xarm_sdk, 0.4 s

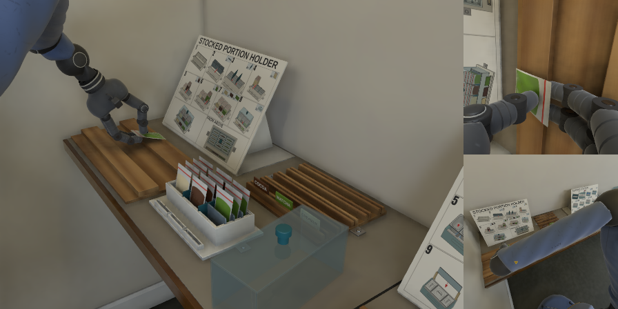R 684 256 45, 54 3 -84, -84 -5 -54, 5, tips 0 -15 176, 15 13 177, -15 13 177. Base. Camera 343 -853 518, 45 78 -44, 86 -50 -1
arm.set_servo_cartesian([683.7, 255.7, 44.6, -147.0, 0.1, -86.7])
arm.set_gripper_position(30)
arm.move_thumb(0.0, -14.6, 175.6)
arm.move_index(15.2, 13.3, 177.3)
arm.move_middle(-15.2, 13.3, 177.3)
base.move(0.0, 0.0, 0.0)

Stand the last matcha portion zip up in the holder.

arm.set_servo_cartesian([699.5, 256.6, 76.2, -151.2, 0.3, -86.7])
arm.set_gripper_position(0)
arm.move_thumb(0.0, -9.5, 173.8)
arm.move_index(15.2, 7.8, 175.1)
arm.move_middle(-15.2, 9.0, 176.2)
